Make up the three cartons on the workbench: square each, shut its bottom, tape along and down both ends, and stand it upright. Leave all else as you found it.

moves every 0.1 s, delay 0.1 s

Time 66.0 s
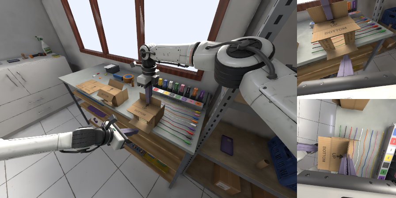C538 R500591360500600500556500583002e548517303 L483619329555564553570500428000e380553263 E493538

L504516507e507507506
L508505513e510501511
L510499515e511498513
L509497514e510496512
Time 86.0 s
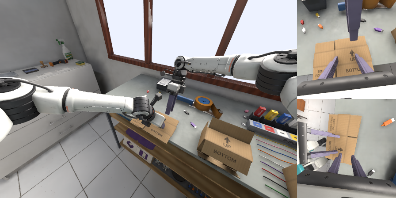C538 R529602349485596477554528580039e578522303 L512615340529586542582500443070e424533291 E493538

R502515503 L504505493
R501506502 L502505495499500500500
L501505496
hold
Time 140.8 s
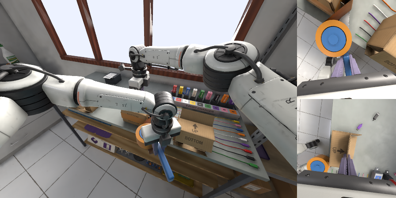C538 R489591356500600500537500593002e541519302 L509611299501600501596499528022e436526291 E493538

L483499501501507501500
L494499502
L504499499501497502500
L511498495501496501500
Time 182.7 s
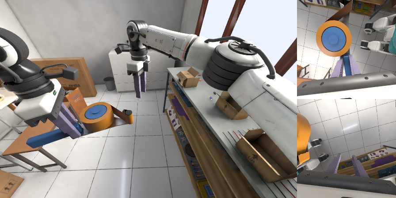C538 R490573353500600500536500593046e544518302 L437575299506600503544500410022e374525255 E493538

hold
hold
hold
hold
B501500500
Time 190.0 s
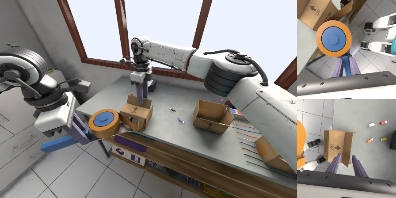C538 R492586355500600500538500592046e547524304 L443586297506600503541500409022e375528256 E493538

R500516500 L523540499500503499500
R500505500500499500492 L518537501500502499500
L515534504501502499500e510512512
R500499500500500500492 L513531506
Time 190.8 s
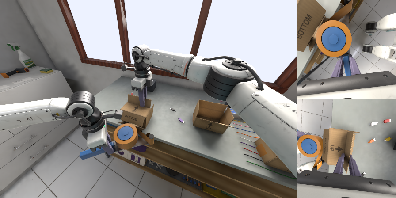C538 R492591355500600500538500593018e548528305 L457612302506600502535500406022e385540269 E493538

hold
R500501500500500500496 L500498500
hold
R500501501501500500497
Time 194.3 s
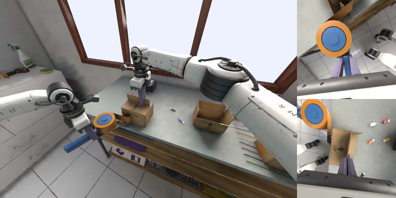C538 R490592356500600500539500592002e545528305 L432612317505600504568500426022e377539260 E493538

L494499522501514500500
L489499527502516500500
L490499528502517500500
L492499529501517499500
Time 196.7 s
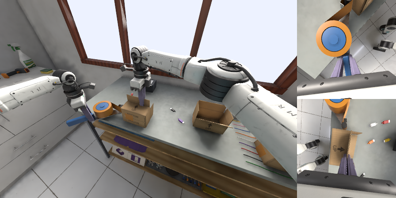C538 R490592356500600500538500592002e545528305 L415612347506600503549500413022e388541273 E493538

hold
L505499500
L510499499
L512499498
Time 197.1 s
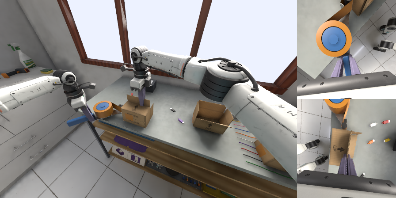C538 R490592356500600500538500592002e545528305 L416612347506600503549500413022e388541273 E493538

L510499496
L505499490
L500499483
L496499479
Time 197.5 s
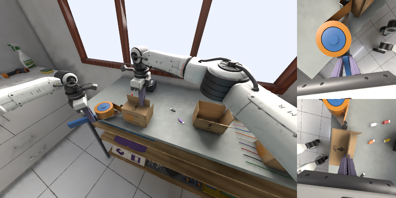C538 R490592356500600500538500592002e545528305 L418612344505600504552501414022e387541272 E493538

L494499478
L491499479500501499500
L490499479500497499500
L497499473500491499500
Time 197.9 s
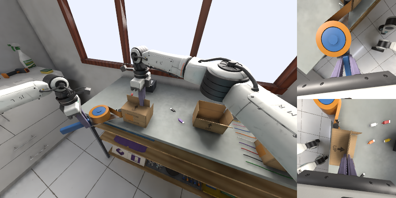C538 R490592356500600500538500593002e545528305 L414612335506600504552501414022e380541265 E493538

L508499466500486499500
L522499465500483499500
L529499470500482499500
L528499480500484499500e500496501
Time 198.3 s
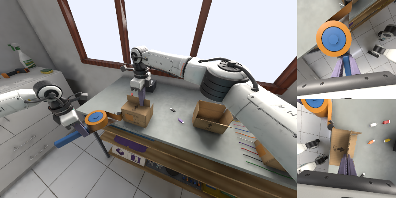C537 R490593356500600500538500593002e545528305 L420612321505600506569501428022e374541256 E493538

L525500488500486499500
L529499487500485498500
L536498482501483499500
L541498479501482499500
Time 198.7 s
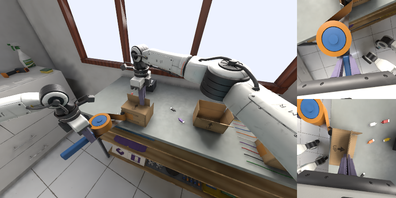C538 R491591357500600500539500592002e545528305 L432611312504600506584500445022e374539257 E493538

L543498479501482499500
L543498481500482499500
L544499483501483499500
L546499485501483499500
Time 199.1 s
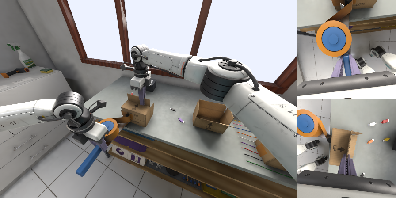C537 R491591357500600501540499592002e545528305 L449611302502600506595500470022e380539264 E493538

L547498487501483499500e532498531
L547498489501484499500
L547498490501485499500
L548499492501485499500
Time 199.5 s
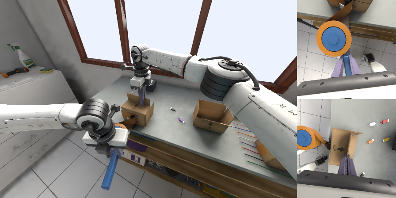C538 R491591357500600501539499592002e545528305 L468611294500600507600500496022e392539276 E493538

L548499494501485499500
L549499495501485499500
L549499496501485500500
L549499498502486500500
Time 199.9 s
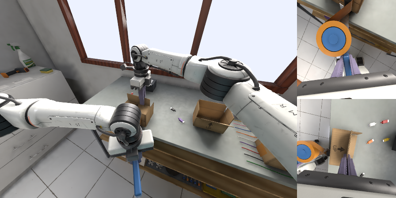C538 R491591357500600501539499592002e545528305 L486611290499600506598500519022e411541287 E493538

L547498498502486500500
L539498496501489499500
L531499493501492499500
L524500499501495500500
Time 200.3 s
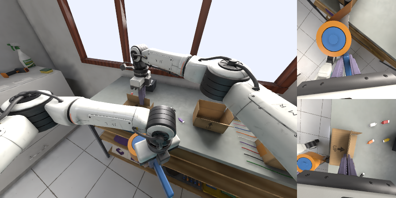C538 R490591357500600501538499592002e545528305 L506611288498600506591500542022e431542292 E493538

L519499507501497501500
L508499511
L498499510
L494499509
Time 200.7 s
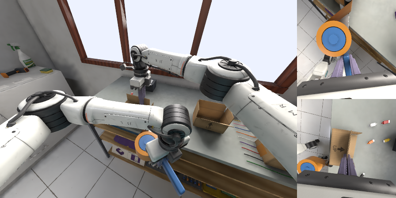C538 R490591356500600500538500592002e545528305 L512611290497600506589500545022e439542292 E493538

L495499509
L497499512
L499499515501499501500
L500499517501499501500
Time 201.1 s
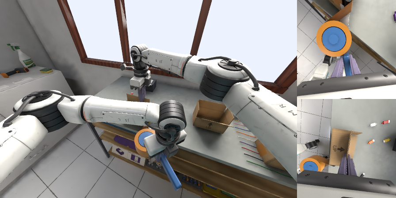C538 R490591356500600500538500592002e545528305 L511611294498600506590499543022e437542292 E493538

L500499517501500501500
L500499517
L499499515501500501500
L489499509501505501500
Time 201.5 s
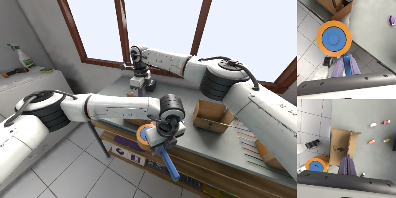C538 R490591356500600500538500592002e545528305 L512611300498600506592499539022e438542292 E493538

L479499501501511501500
L474498498502513501500
L475498499501512501500
L483499502501507501500
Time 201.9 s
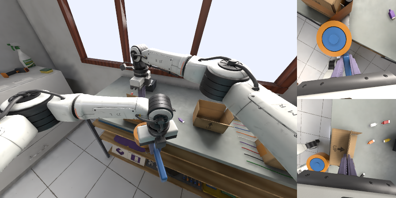C538 R490591356500600500538500592002e545528305 L505611300500600506598499521022e431542292 E493538

L493499502
L503499499
L510499495501496501500
L515499492
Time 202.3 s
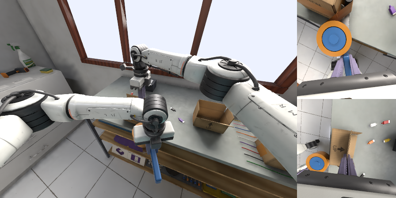C538 R490591356500600500538500592002e545528305 L504611299499600507598499517022e428541292 E493538

L517499489501497501500
L517499478501490501500
L514498467501482500500
L502497470501483500500
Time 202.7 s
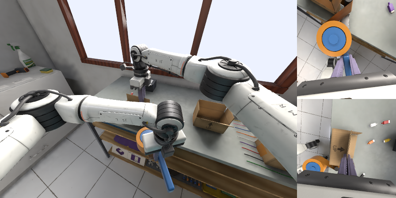C538 R490591356500600500538500592002e545528305 L511611291498600507596500529022e436541292 E493538

L488495482500489500500
L468491498500497501500
L452488510500504501500
L444487515500507501500
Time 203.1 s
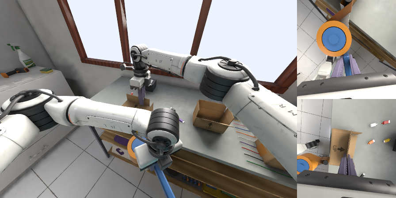C538 R490591356500600500538500592002e545528305 L505609285497600507591499541022e432541292 E493538

L443486515500507501500
L445483514501509501500e445486479
L446481514501511502500
L447479514501512502500
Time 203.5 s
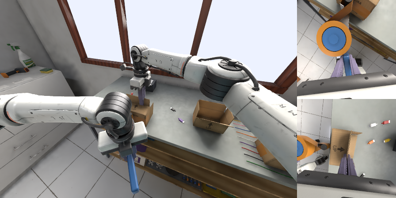C538 R490591356500600500538500592002e545528305 L478602292499600507596499528022e406538285 E493538

L447478514500512501500
L448478515500513501500
L448478516501513502500
L449478518501513502500
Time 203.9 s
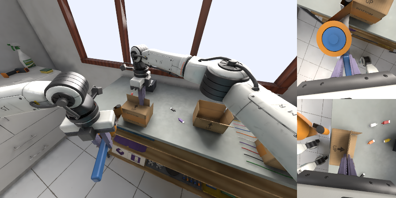C538 R490591356500600500538500592002e545528305 L455593298500600507600499509022e386534271 E493538

L452478520501513501500
L458480524501512501500
L465482528501511501500
L473485533502511501500
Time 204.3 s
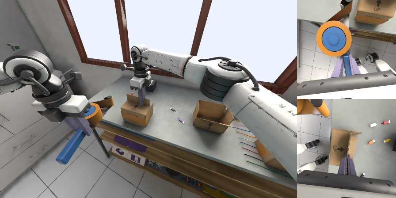C538 R490591356500600500538500592002e545528305 L435584307501600506600499491022e376533259 E493538

L479487536502511501500
L483488538502510501500e510494513
L484488539501510501500e513492516
L484488540502510501500e513492515
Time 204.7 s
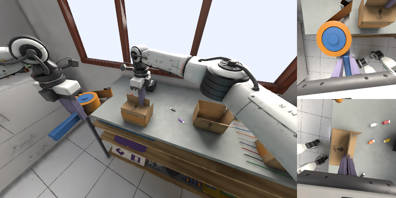C538 R490592356500600500538500592002e545528305 L426579322502600506597499475022e378532261 E493538

L485488538502510501500
L491492525502506501500
hold
hold
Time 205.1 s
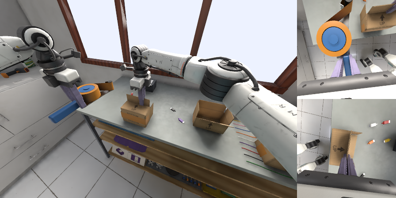C538 R490592356500600500538500592002e545528305 L421576334502600506593500464022e384529268 E493538

hold
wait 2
L501500501
L501500502
hold
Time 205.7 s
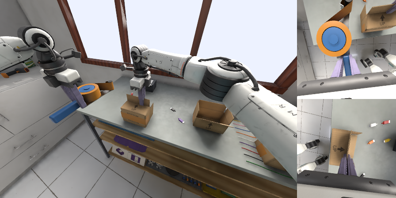C538 R490592356500600500538500592002e545528305 L421576334502600506593500464022e384529268 E493538

hold
hold
R500496498
R499487496
R500480495502500499500
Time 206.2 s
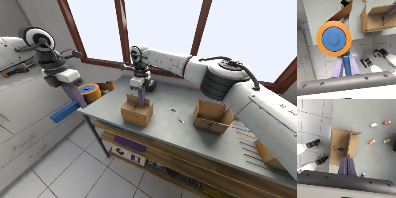C538 R490591356500600500538500593002e545528305 L421576335502600506593500464022e384529268 E493538

R500482494504500498500
R500491495508500496500
R499500494513501495500
R498505492516500494500
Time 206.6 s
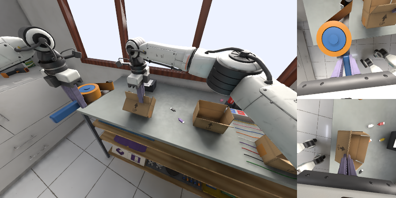C538 R490585353504599509538490592002e548523304 L421576335502600506593500464022e384529268 E493538

R499506491517500493500
R499508490517500493500
R499510489517500493500
R499511489517500493500
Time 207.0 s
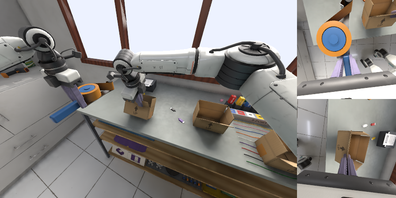C538 R489588349514593535535463586002e551519304 L421576335502600506593500464022e384529268 E493538

R498512489517500493500
R498513489517500493500
R499513490517500493500
R499513492515500494500
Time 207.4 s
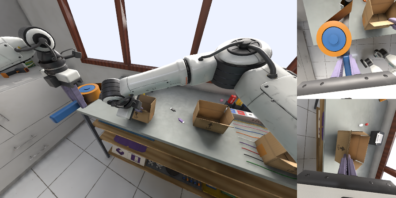C538 R489593345523578558530438573002e546517302 L421576335502600506593500464022e384529268 E493538

R499512495512500495500
R500511497510501495500
R500510497509500496500
R500506498
